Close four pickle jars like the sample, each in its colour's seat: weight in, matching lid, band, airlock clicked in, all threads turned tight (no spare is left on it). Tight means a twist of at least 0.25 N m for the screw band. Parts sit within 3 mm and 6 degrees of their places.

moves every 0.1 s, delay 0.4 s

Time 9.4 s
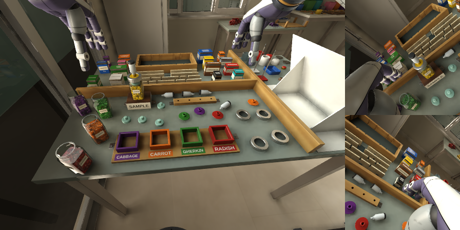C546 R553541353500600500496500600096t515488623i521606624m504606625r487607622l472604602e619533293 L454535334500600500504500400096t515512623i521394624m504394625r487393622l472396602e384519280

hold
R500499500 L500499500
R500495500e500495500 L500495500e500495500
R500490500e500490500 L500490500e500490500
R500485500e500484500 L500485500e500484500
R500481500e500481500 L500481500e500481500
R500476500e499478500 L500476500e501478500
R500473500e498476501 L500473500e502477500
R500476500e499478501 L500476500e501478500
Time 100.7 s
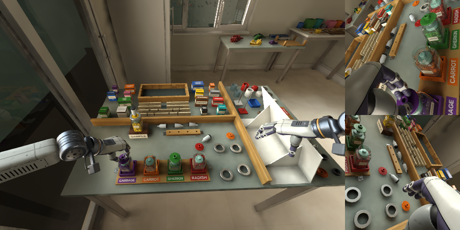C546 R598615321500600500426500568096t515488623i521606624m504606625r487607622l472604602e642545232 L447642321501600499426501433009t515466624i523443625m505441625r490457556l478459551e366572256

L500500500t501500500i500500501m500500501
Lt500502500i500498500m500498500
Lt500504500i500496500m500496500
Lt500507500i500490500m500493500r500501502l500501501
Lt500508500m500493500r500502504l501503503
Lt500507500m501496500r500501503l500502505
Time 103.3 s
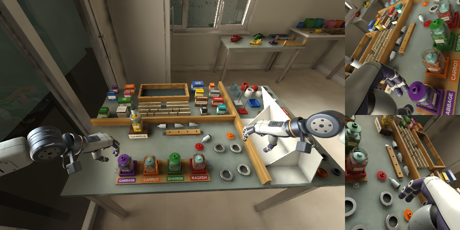C546 R585624329500600500428500569063t515507624i524584626m506587625r490540566l479539559e643554243 L438626314501600499433500425023t515472624i523434625m506434625r490460566l479461559e362563245

R459527524t500502500i500496500m500495500 L464466475499490500500e514477442
R459528523501502500500t500503500i500497500 L470472479499492500500
R459528523500502500500t500508498i499494498m500494498r500501499 L478479485500495500500
R460528523500502499500t500502500i500500499m500499500r500501500 L488489492500497500500
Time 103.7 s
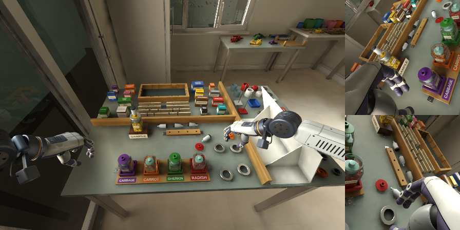C546 R568635338500600500429500571036t515521624i524571626m507572625r490540566l479539559e639568259 L423611304500600500445500417026t515474624i523433625m506433625r490460566l479461560e361549222

R463526522i500501500
R470521518501502500500
R478515513 L500500501
R489507507
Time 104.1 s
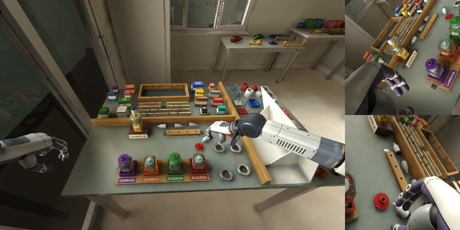C546 R551647348500600500432500573024t515527624i523566625m506567624r490540566l479539559e629581275 L412600296500600500453500412026t515474624i523433625m506433625r490460566l479461560e367542202

R496502502
hold
hold
hold
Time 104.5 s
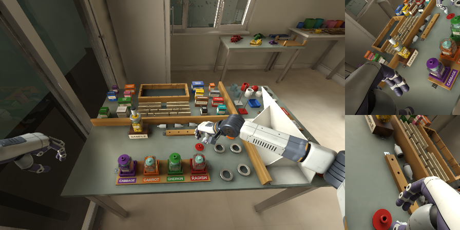C546 R540655354500600500433500574028t515526624i524568625m507568625r490541566l479539559e619590283 L412600296500600500454500411026t515474624i523433625m506433625r490460566l479461560e368541200

hold
R500511499
R500523499
R501532498499499500500
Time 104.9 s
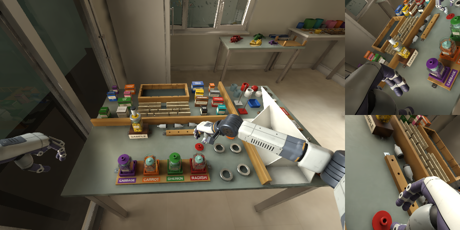C546 R539655355500600501433500574028t515525624i524568625m507568625r490541566l479539559e618591284 L412600296500600500454500411026t515474624i523433625m506433625r490460566l479461560e367542201

R501531499t500505500i500496500m500495500
R500527499
R499519500t500505500i500495500m500495500
R500510500t500504500i500495500m500495500
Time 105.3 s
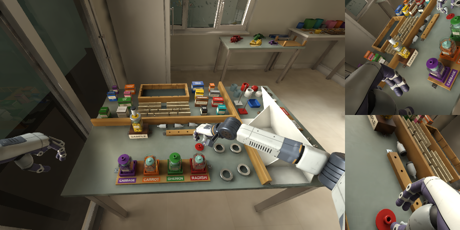C546 R539661354500600500433500574028t515525624i524568625m507568625r490541566l479539559e617593284 L412600296500600500454500411026t515474624i523433625m506433625r490460566l479461560e367542201

Rt500504500i500495500m500495500
Rt500504500i500495500m500495500
Rt500505500i500495500m500499500
Rt499500500i500495500
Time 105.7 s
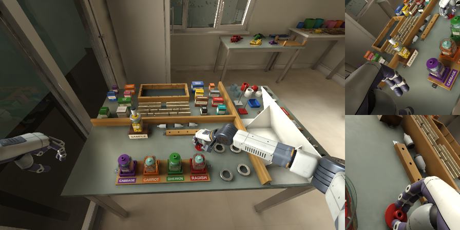C546 R539670354500600500432500574018t515531624i524563625m506563625r490541566l479539559e614597284 L412600296500600500454500411026t515474624i523433625m506433625r490460566l479461560e367542201

Rt500500499
Rt500508498i499497499m500495498r500500499
Rt501515496i499496498m499492497r500500497l500500498
Rt502521493i498494497m499490496l501500497
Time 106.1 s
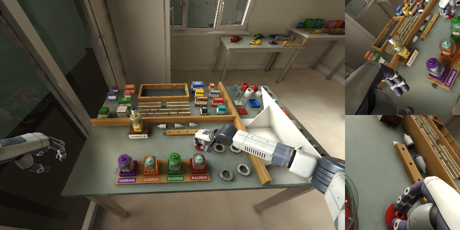C546 R539670354500600500432500574012t515533625i524558626m507560626r490541566l479539559e614598284 L412600296500600500454500411026t515474624i523433625m506433625r490460566l479461560e367542201

R501494499t502519494i498493497r500500497
R500481498i498492497r500500497l501501498e507490501
R499465496t501517494l500500498e511484501
R498455491i499491497r500500497l500500498e513481499
R497450486e514481497
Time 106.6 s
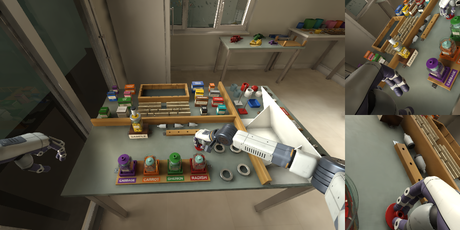C546 R539670354500600500432500574009t515534624i524557625m506559625r490541564l479539558e614598284 L412600296500600500454500411026t515474624i523433625m506433625r490460566l479461560e367542201

R495450481r500500497l500501498e514481496
R494454475
R493459469
R491467463r499501498l500501498
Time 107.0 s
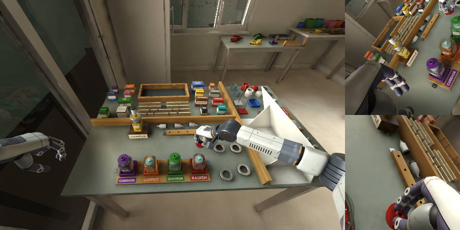C546 R539659352500600500432500574008t515535624i524557625m506559626r490541561l479540555e618592283 L412600296500600500454500411026t515474624i523433625m506433625r490460566l479461560e367542200

R490476458
R491487460499501500500
R492495467r500502499
R495500479
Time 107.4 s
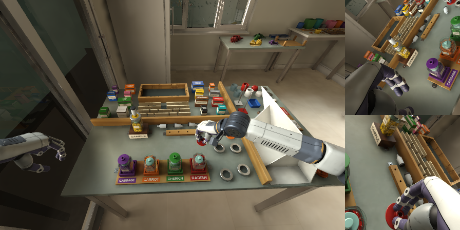C546 R537640342500600500432500574008t515535624i524557625m506559626r490541558l479541553e624585281 L412600296500600500454500411026t515474624i523433625m506433625r490460566l479461560e367542201

R498501491
hold
hold
hold
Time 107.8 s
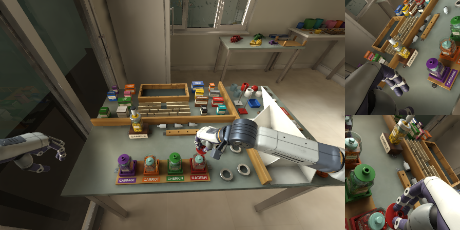C546 R533633327500600500433500574008t515535624i524557625m506559626r490542556l478541551e627584277 L412600296500600500454500411026t515474624i523433625m506433625r490460566l479461560e367542201

R499511500
R499521499
R500524499
R500518500
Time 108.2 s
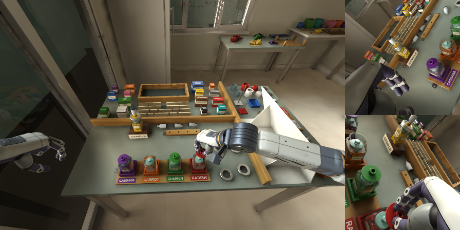C546 R533633325500600500433500574008t515535624i524557625m506559626r490543556l478541551e627584276 L412600296500600500454500411026t515474624i523433625m506433625r490460566l479461560e367542201

R500510500
R500504500
hold
hold
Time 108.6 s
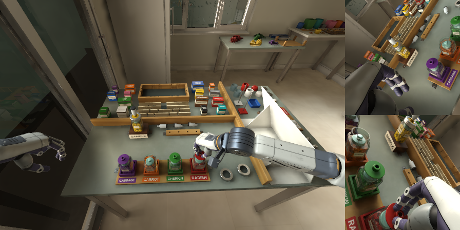C546 R533639324500600499433500574008t515535624i524557625m506559626r490543556l478541551e626587275 L412600296500600500454500411026t515474624i523433625m506433625r490460566l479461560e367542201

hold
R500500500t500509497i499496498m500495498
Rt500501500i500500501m500499500
Rt500498500i500502500m500502500
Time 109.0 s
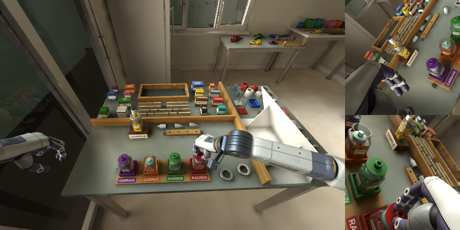C546 R533642325500600500433500574008t515535624i524556625m506559626r490543556l478541551e626588275 L412600296500600500454500411026t515474624i523433625m506433625r490460566l479461560e367542201

Rt500496500i500504500m500504500
R500500500t500492499i500511499m500509499r500499502l500499501
Rt500492500i500511500m500509500r500500504l500499504
Rt500495500i499506500m500505500r500499503l500499503
R503497503500502500500i499502500r500498506l501499506
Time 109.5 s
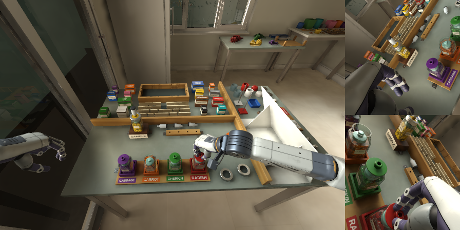C546 R533642324500600500433500574011t515533625i524557626m506560626r490543556l478541551e626588275 L412600296500600500454500411026t515474624i523433625m506433625r490460566l479461560e367542201

R509491508501507500500l501499504
R519488516501514500500r500500503l501499504
R530494526500523500500r500500502
R538503533500529500500r500500502e504496495
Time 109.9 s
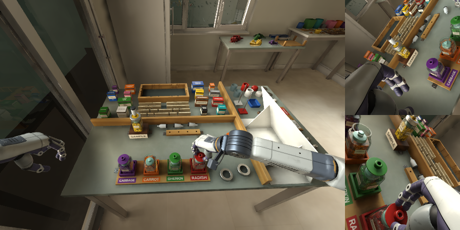C546 R533642324500600499433500574028t515525624i524568625m506569625r490542559l478540554e626588275 L412600296500600500454500411026t515474624i523433625m506433625r490460566l479461560e367542201

R541509536500532500500l500500501e502499497
R542511536500533500500
R540513535500533500500r500500501
R540513535500532499500
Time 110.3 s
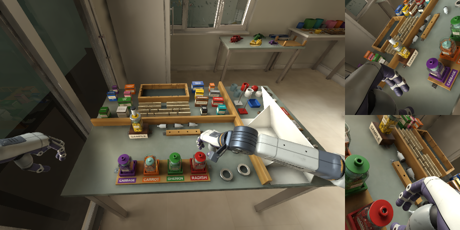C546 R540638331500600500448500585028t515525624i523568625m506569625r490541564l479539559e628586274 L412600296500600500454500411026t515474624i523433625m506433625r490460566l479461560e367542201

R540514535501532499500
R540514535501533499500
R540515534500532500500
R540515535500532500500
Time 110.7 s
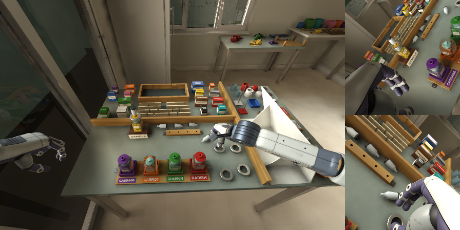C546 R556643345499600500491500600028t515525624i523568625m506569625r490540566l479539560e628587273 L412600296500600500454500411026t515474624i523433625m506433625r490460566l479461560e367542201

R539515534500531499500e481510519
R535513531500529499500e480509520
R528510525500524499500e483506518
R519507517501516499500
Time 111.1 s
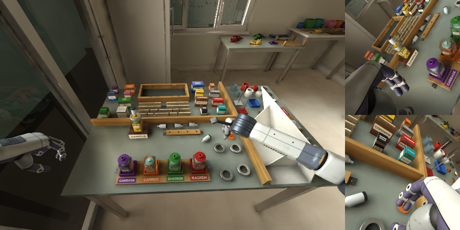C546 R572648359499600500535500594028t515525624i523568625m506569625r490540566l479539560e623592277 L412600296500600500454500411026t515474624i523433625m506433625r490460566l479461560e367542201

R509503508501507499500
hold
R500500500500500500500 L500500499
hold
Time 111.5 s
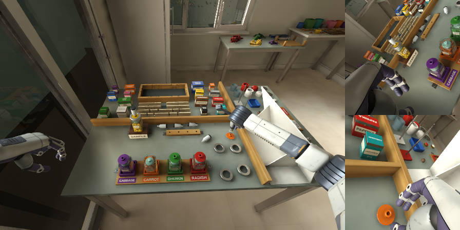C546 R587654371499600500569501572028t515525624i523568625m506569625r490540566l479539560e616596284 L412600296500600500454500411026t515474624i523433625m506433625r490460566l479461560e367542200

hold
R500509500
R500520500
R500530499
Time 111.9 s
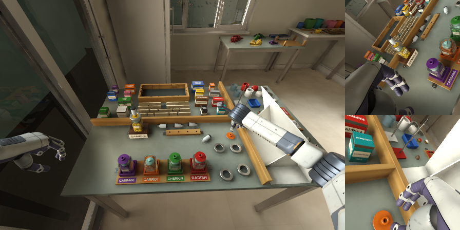C546 R589654374500600501574500568028t515525624i523568625m506569625r490540566l479539560e614596285 L412600296500600500454500411026t515474624i523433625m506433625r490460566l479461560e367542201

R500533500500501500500t500504500i500497500m500496500
R500529500t500505500i500496500m500495500
R500521500t500505500i500496500m500495500
R500510500t500504500i500496500m500495500
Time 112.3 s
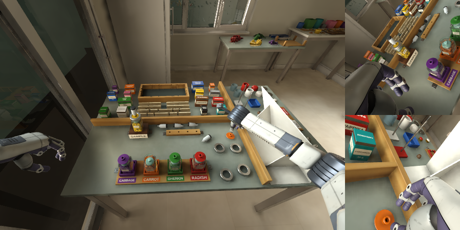C546 R589658374500600500574500568028t515525624i523568625m506569625r490540566l479539560e613597285 L412600296500600500454500411026t515474624i523433625m506433625r490460566l479461560e367542200

R500504499t500504500i500496500m500495500
Rt500504500i500496500m500495500
R500501500t500504500i500495500m500495500
Rt500499500i500495500m500500499
